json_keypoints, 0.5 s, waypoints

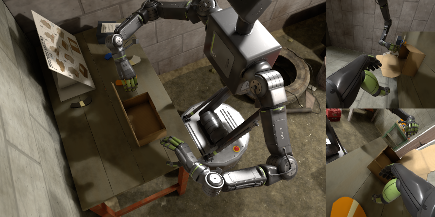R 470 -191 893, 10 4 -99, -14 99 2, 64, tips 15 7 124, 21 86 126, 4 86 126, -12 87 122, -27 89 109. L 468 255 991, 62 -55 -56, 27 82 -50, 70, tips 15 -4 124, 21 -89 125, 4 -89 125, -12 -89 122, -27 -90 109. Base. Camera 613 589 1995, -18 -45 -87, -91 41 -2
{"right": {"points": [458.2, -196.1, 1012.0, 476.2, -232.9, 891.7, 464.5, -150.0, 893.8], "thumb": [15.3, 7.3, 124.5], "index": [21.4, 85.8, 125.7], "middle": [4.0, 86.3, 125.6], "ring": [-12.2, 87.1, 121.5], "little": [-27.3, 88.9, 109.0]}, "left": {"points": [393.2, 320.0, 1058.0, 479.9, 291.4, 968.2, 455.6, 217.6, 1013.0], "thumb": [15.3, -4.1, 124.0], "index": [21.3, -88.8, 124.9], "middle": [4.5, -88.8, 125.0], "ring": [-12.4, -89.5, 122.0], "little": [-27.0, -90.3, 108.8]}, "base": [0.0, 0.0, 0.000]}

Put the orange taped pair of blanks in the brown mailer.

{"right": {"points": [469.0, -267.1, 996.7, 477.2, -308.6, 876.9, 460.2, -226.5, 876.6], "thumb": [14.5, 8.2, 124.5], "index": [21.4, 86.0, 125.7], "middle": [4.1, 86.5, 125.6], "ring": [-12.2, 87.3, 121.5], "little": [-27.3, 89.1, 108.9]}, "left": {"points": [392.7, 318.2, 1058.4, 479.3, 289.6, 968.4, 454.7, 215.8, 1012.8], "thumb": [15.4, -4.2, 124.0], "index": [21.3, -89.0, 124.9], "middle": [4.5, -88.9, 125.0], "ring": [-12.3, -89.7, 122.1], "little": [-27.8, -91.0, 109.0]}, "base": [0.0, 0.7, 0.000]}
